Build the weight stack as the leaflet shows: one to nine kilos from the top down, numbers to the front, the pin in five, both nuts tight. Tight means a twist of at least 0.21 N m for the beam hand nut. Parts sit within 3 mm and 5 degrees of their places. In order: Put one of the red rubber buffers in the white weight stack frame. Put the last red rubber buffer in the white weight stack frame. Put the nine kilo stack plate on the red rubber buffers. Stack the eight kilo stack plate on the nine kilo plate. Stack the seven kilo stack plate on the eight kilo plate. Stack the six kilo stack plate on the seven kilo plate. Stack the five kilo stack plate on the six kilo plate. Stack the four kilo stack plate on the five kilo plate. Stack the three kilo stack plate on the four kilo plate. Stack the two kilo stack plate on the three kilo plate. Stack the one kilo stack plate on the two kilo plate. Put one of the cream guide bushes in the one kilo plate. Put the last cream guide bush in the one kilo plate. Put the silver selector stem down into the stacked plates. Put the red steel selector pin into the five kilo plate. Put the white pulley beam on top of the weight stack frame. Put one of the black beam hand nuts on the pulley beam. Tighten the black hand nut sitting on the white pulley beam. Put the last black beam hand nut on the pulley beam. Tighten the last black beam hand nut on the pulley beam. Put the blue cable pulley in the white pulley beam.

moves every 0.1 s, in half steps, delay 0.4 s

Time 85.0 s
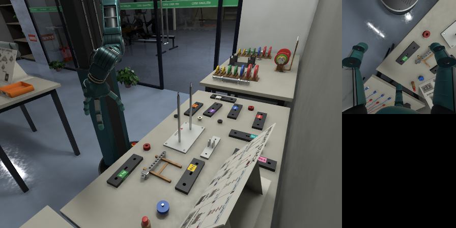C531 R423600416500600500594500466148t500416653i573542653m427542653e430544476

hold
R522494495495496496500t500506500i495497500m505497500
R555484485488492493500t500512500i490494500m510494500
R587474480480486490500t500511500i490494500m510494500
R608468483477484484500t500509500i491495500m509495500
R618464486475484483500t500506500i491495500m509495500
R618462486475482483500t500505500i491495500m509495500
R616462485476482481500t500505500i491495500m509495500
R616462485475482480500t500507500i491495500m509495500
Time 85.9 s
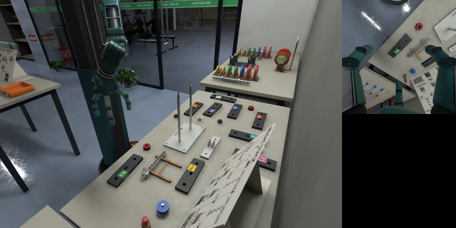C531 R437596413507599489596491474128t500428653i562536653m438536653e433544477

R612462487475482480500t500508500i491495500m509495500
R607464490476484481500t500508500i490494500m510494500
R591468495481486485500t500508500i490494500m510494500
R566474501486490489500t500508500i490494500m510494500
R539484502492494491500t500508500i490494500m510494500
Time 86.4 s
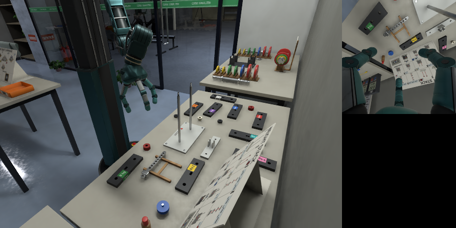C531 R470585408526592470596471494101t500437653i549528653m451528653e444545482

R514494501t500509500i495497500m505497500
Rt500512500i496498500m504498500
Rt500505499i498499499m502499499
Rt500508498i487493496m513493496
Rt500503500i499500500m501500500
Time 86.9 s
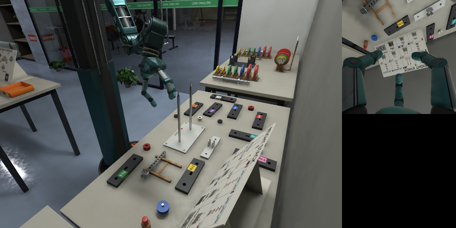C531 R489578407539583461592461508070t500450653i535520653m465520653e450545485

Rt500506500i494497499m506497499 B504500501
Rt500502501i505503502m495503502 B513500502
Rt500501500i504502501m496502501 B525500503
B537500505
B546500507
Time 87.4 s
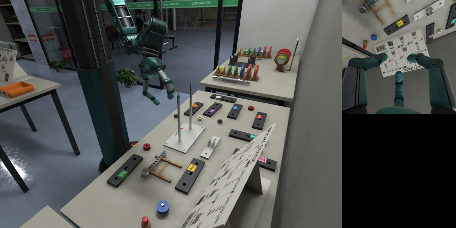C531 R488578407539583461592461508052t500461652i528516652m472516652e450545485

B554500508
B560501509
B564501509
B564501508
B563500507
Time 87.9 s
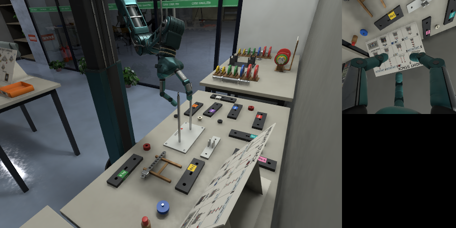C531 R507578402540583462591461509057t500463652i532518653m468518653e465545480

B560500508
B554500508
B546500508
B536500505
B525500504
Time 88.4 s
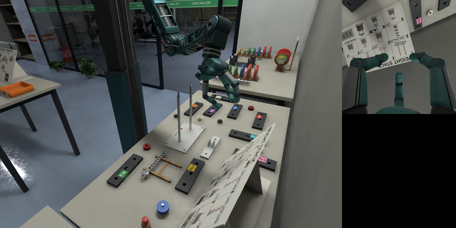C531 R545578395541583463591461512057t500463652i532518653m468518653e499545471

B514500502
hold
hold
hold
hold
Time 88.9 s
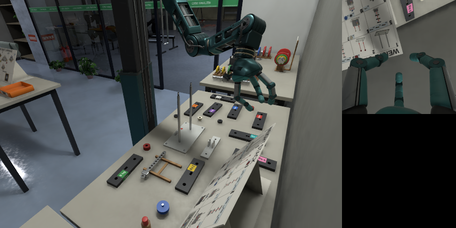C531 R568579391541584464591461514057t500463652i532518653m468518653e522545466

hold
hold
R500504500
R497514500e500516500
R497532500e500534500
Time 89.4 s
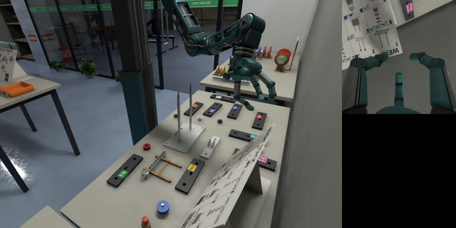C531 R567578391542583464591461514057t500463652i532518653m468518653e524545465

R500546500e500544500
R503552500e499544502
R503550500e499542502
R500542500e500540500
R499536502e500540500
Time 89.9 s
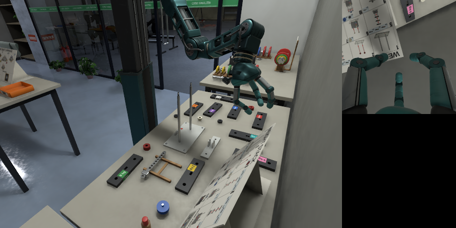C531 R567584391542583464591461514057t500463652i532518653m468518653e523549466

R499536502e500540500
R500532500e501538498
R500518500e502528497
hold
R500500500
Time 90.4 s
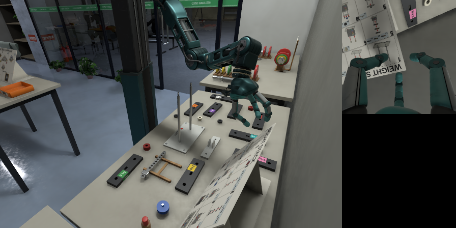C531 R567596391542583464591461514057t500463652i532518653m468518653e523560466

hold
hold
R505502504
R529506525501494498500
R552508554502490494500
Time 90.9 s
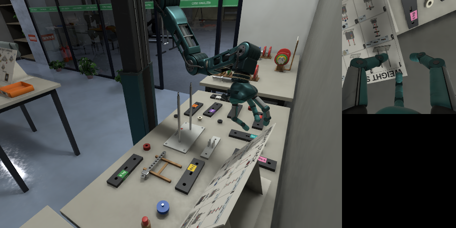C531 R567599391542583464591461514057t500463652i532518653m468518653e524566465

R563502582502486491500
R563496601502484491500
R556492613499484492500
R547490615497484490500
R539494619496484489500
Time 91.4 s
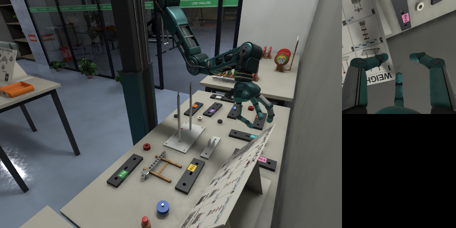C531 R575600399546582467589458518057t500463652i532518653m468518653e525567468

R534502621496486486500
R535520617491486485500
R539538612488486483500
R542554605489486481500
R544568596490484480500
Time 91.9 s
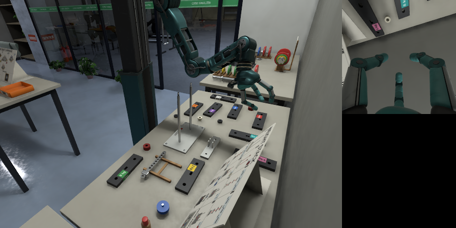C531 R589598430557577472581451532057t500463652i532518653m468518653e524576485

R542576592495482483500
R538576591501480486500
R537572595512478491500
R536566600518476499500
R536556602527476508500
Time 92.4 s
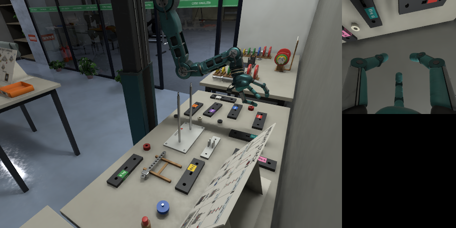C531 R600611460572564474567443547057t500463652i532518653m468518653e513584503

R538548606533476513500
R539540609535478517500
R536538610537482521500
R530538605535488520500
R524540595531492519500
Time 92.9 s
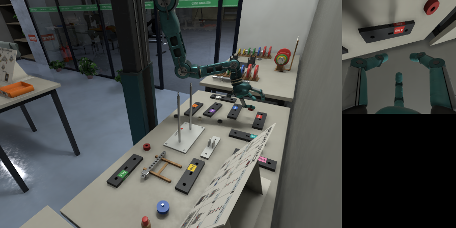C531 R611629488576565499556434550057t500463652i532518653m468518653e511585508

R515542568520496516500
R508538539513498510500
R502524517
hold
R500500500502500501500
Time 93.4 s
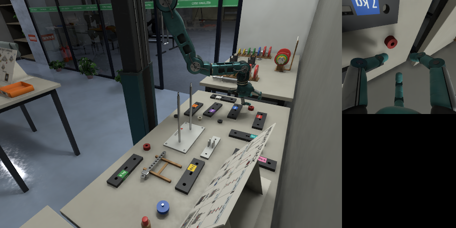C531 R619640516563572529563431536057t500463652i532518653m468518653e526579509

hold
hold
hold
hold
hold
